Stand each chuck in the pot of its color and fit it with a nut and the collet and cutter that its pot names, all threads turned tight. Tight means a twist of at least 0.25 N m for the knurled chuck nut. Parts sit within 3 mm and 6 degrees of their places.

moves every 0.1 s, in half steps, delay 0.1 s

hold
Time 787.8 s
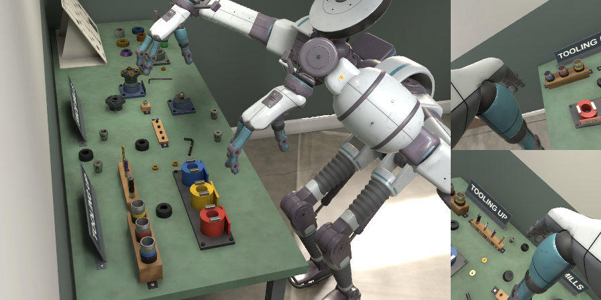C534 R460674616501600500415501447119t521486652i530630654m506630655e470665736 L524671500499600500585500553119t522514652i530370654m506370654e639675477

hold
Li501500500m501500500
Li503500500m502500500
Lm503500500
Li503499500
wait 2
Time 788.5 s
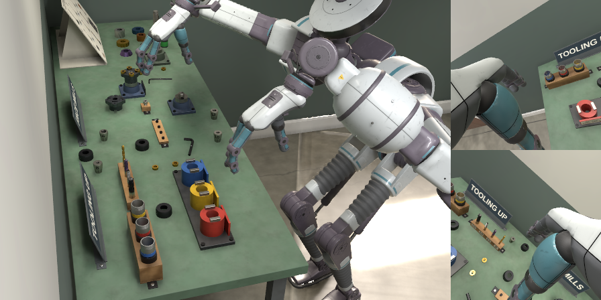C534 R460674617501600500415501447119t521486652i530630654m506630655e470665736 L524671500499600500585500553119t522514652i534370653m509370654e639675477

hold
R499502504 L498502499i500503501
R490508516500502500500t500503501i500497501m500496500 L483510500t500497501i500506501m500504500
R477518534500504500500t500507501i500493501m500493500 L461520501t500493501i500509501m500507500
R459538562500508500500t500510501i500490501m500490500 L434540502500502500500t500490501i500510500m500510500
R445556582500512500500t500511500i500489500m500489500 L410558502t500489501i500510500m500511500
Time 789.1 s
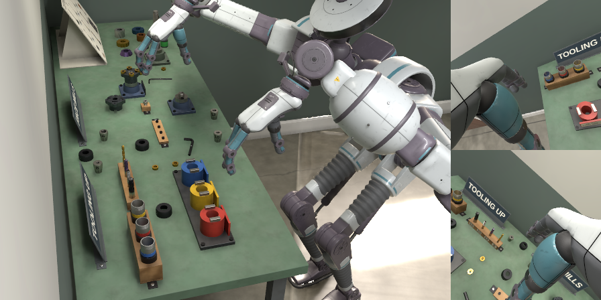C534 R457677621501600500414500449113t521491653i530624655m506625654e473669743 L519674500499600500585500553112t522509653i534378655m509375654e633676477

R439566593500516500500t500510500i500490500m500489500 L399568503500504500500t500489500i500510500m500511500e432520501
R441566594500516500500t500510500i500490500m500489500 L399570503t500489500i500511500m500511500e433516504
R446562587499514502500t500511500i500490500m500489500 L402570501499504502500t500489500i500511500m500511500
R454556577499512502500t500512500i500489500m500489500 L400570501t500490500i500511500m500511500
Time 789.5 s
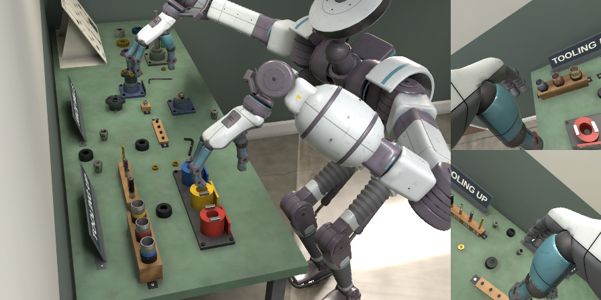C534 R445691641501600500409501459087t522504653i530611655m506612654e484678761 L498688500500600501586499551085t522495653i534391655m509389654e618680478

R465544556500508500500t500506500i500496500m500494500 L398570500497502501500t500489500i500511500m500511500
R477530534500506500500t500506500i500497500m500498500 L398572500498502499500t500490500i500511500m500511500
R488514515t500499500m500499500 L398570500499504502500t500491500i500505500m500505500e428524517
R497504503t500502500i500496500m500496500 L401570499499504502500t500498500i500504500m500505500
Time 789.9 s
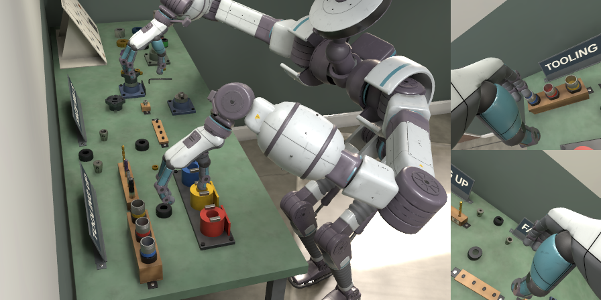C534 R438699652500600500407500464070t522513653i530604655m506604654e490681768 L477702501501600501587499550059t522483653i534405655m509402655e602686481

Rt500499500i500500499m500499500 L409564500t500498500m500504500
Rt500511499i500494499m500497499 L419562501499502502500t500497500
Rt500501500i500499500m500499500 L440546502t500498500i500502500m500501500
Rt500501500m500499500 L462528499t500492499i500504499m500503499
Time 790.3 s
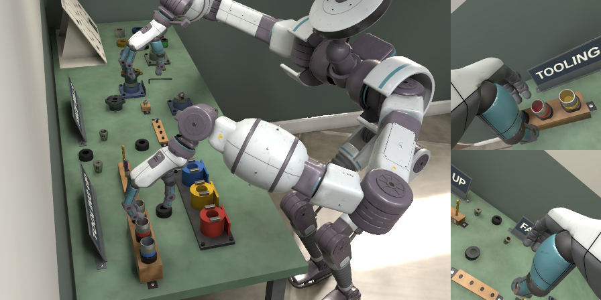C534 R438699651500600500407500464066t522515653i530601654m506602654e489681768 L460714501501600501588499548053t522480653i534407655m509406654e591690485

Rt500498500i500500501m500499500 L485512499t500499500i500499500m501500500
Ri500499500 Li500498500
Rm500499500
hold
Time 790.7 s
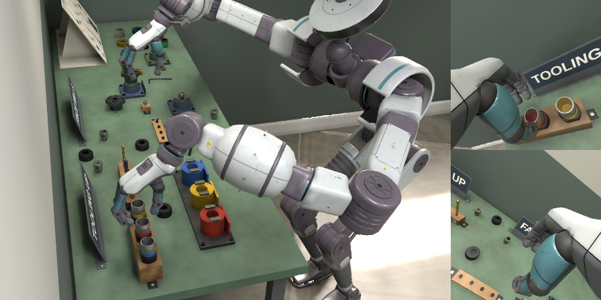C534 R438699651500600500407500464063t522517653i530599655m506600654e489681768 L456718501500600500588499548050t522477653i534407655m509407654e587692486

L498502499t500498500i500502500m500502500
L500512500t500495500i500505500m499505500
L502522501e510504497
L503534499t500495500i500505500m500505500
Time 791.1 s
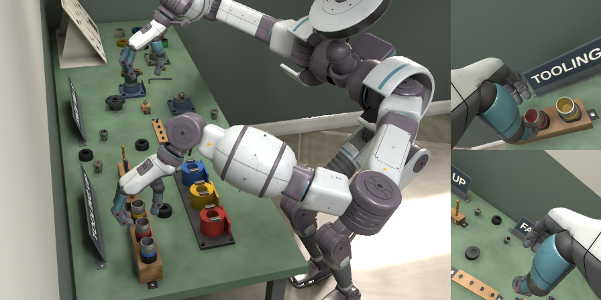C534 R438699651500600500407500464062t522517653i530599655m506600654e489681768 L455719501500600500588500548047t522476653i534409655m509409654e587692486

L501538498t500496500i500505500m500505500
L500534500t500496500i500505500m500505500
L499522502t500495500i500505500m500505500
L499510502t499495500i500505500m500505500
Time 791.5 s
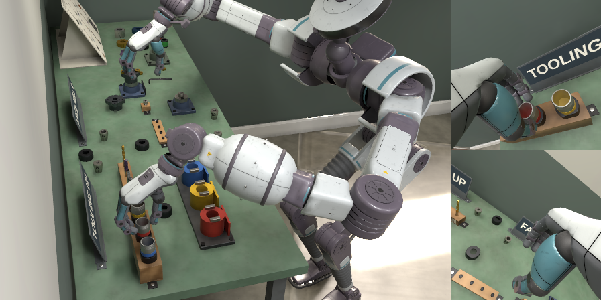C534 R438699651500600500407500464062t522517653i530599655m506600654e490681768 L456726500500600500588500548035t522470654i534415655m509415654e589695486

L500504500t500501500i500505500m500505500
Li500505500m500505500
Lt500494498i500502499m500502499
Lt501483496i499505498m500505497
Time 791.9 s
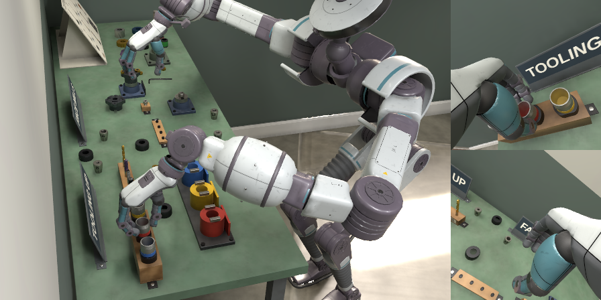C534 R438699652500600500407500464062t522517653i530599655m506600654e490681768 L456728500500600500588500548030t521470654i534420655m509420655e589696486

Lt502473493i498509497m499509496
Lt502472492i498511497m499511496
hold
Li499512496
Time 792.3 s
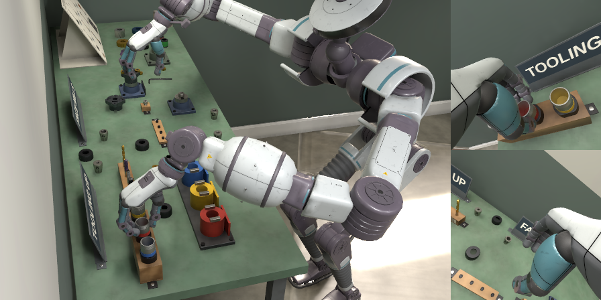C534 R438699651500600500407500464062t522517653i530599655m506600654e489681768 L456728501500600500588500548026t522466653i533420654m508420654e589696486

hold
L500498500
L500486500
L500470500
L500442500
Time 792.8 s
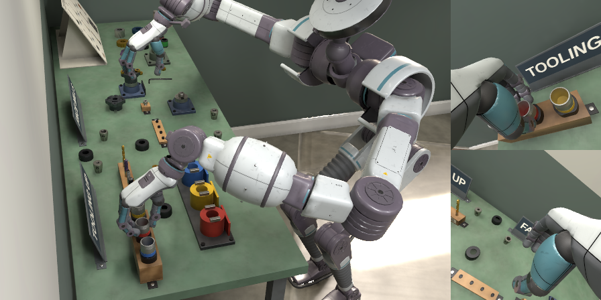C534 R438699651500600500407500464062t522517653i530599655m506600654e489681768 L456727500500600500588500548025t522466653i534421654m508420654e589696486

L503422503499504502500e494460500
L521414512500524500500
L543426522500548500500
L568448530500570500500t501476493m500512495
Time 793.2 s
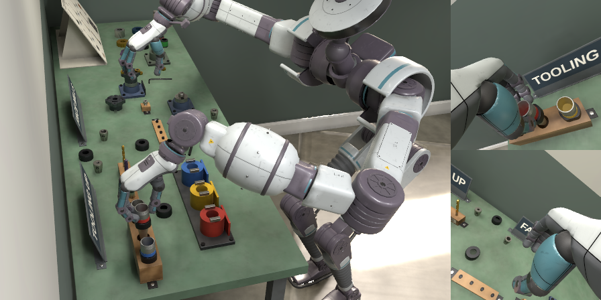C534 R438699651500600500407500464062t522517653i530599655m506600654e489681768 L457714501500600500591500542025t522465653i534421654m508420654e589690485

L582466538500584500500
L589478542503590499500e562514482
L588484544503592499500e551514486
L588488544503592499500e537518492
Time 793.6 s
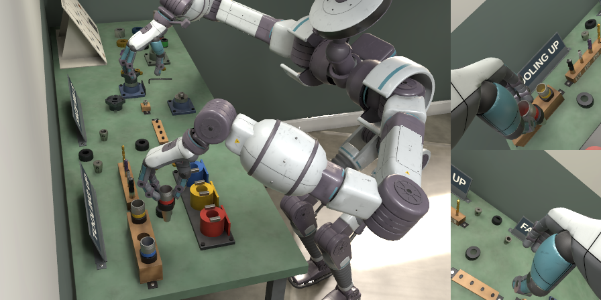C534 R438699651500600500407500464062t522517653i530599655m506600654e489681768 L473706509500600499599500487025t522465653i535421654m509420654e602691481

L588494544503592497500e520522497
L587498542503590497500e509520499
L581508540503584497500e502520501
L556520528503558497500e499522502
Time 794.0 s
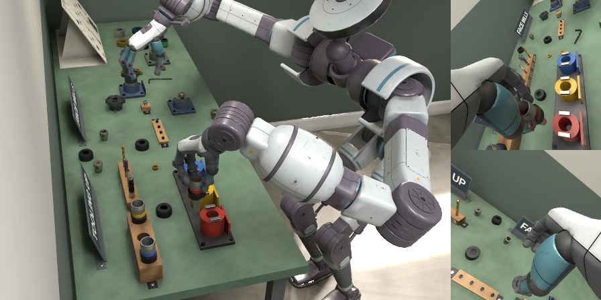C534 R438699651500600500407500464062t522517653i530599655m506600654e489681768 L493705519498600499564500424025t522465653i535421654m509420654e609696480

L527534514501530496500e499520502
L509530505e502512501
L503518503e504506499
L502504501
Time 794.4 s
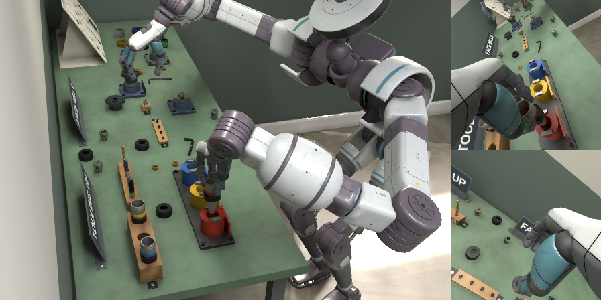C534 R438699651500600500407500464062t522517653i530599655m506600654e489681768 L499711522499600499548500412025t522465653i535421654m509420654e609699480

L502498501501500498500
hold
hold
L500498500
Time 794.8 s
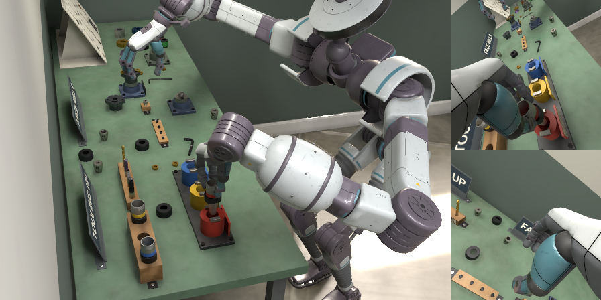C534 R438699651500600500407500464062t522517653i530599655m506600654e489681768 L499712522500600500548500412025t522465653i535421654m509420654e609699480

L502500501500502500500
L504504501501504503500
L504506501501506503500
L503508499499506502500
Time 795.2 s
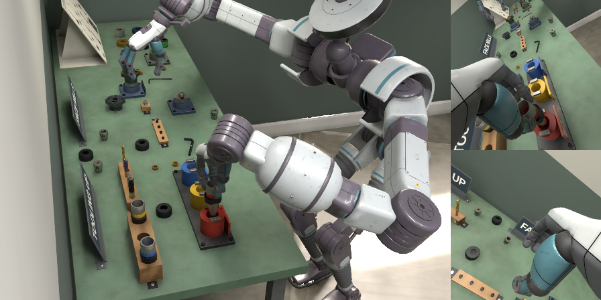C534 R438699651500600500407500464062t522517653i530599655m506600654e489681768 L499713522499600500546501411025t522465653i535421654m509420654e610700480

L500506500499504502500
L500508500499504502500
L502506501501504503500
L502506501501504503500
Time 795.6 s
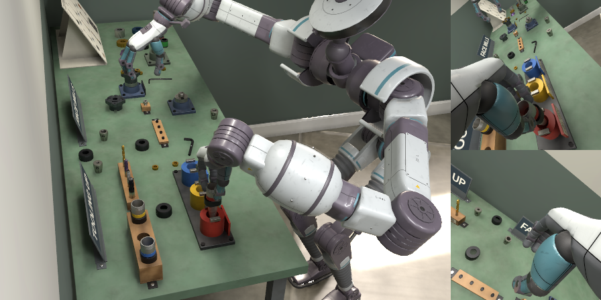C534 R438699651500600500407500464062t522517653i530599655m506600654e489681768 L499716522498600500543501410025t522465653i535421654m509420654e610702480

L502506501
L500506500500502500500
L500506500
L499508502
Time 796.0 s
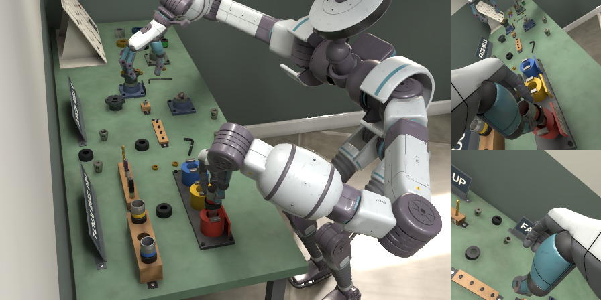C534 R438699651500600500407500464062t522517653i530599655m506600654e489681768 L499717522497600501541502409025t522465653i535421654m509420654e610702480

L502508501
L502506501
L500506500
L500506500
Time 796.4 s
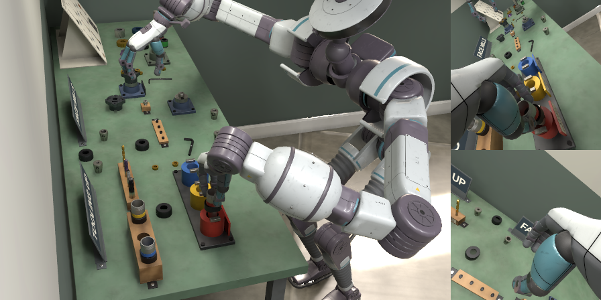C534 R438699651500600500407500464062t522517653i530599655m506600654e489681768 L499720522497600501541502409025t522465653i535421654m509420654e611704480

L500508500
L502506501
L502506501
L500506500i497512497m500513494
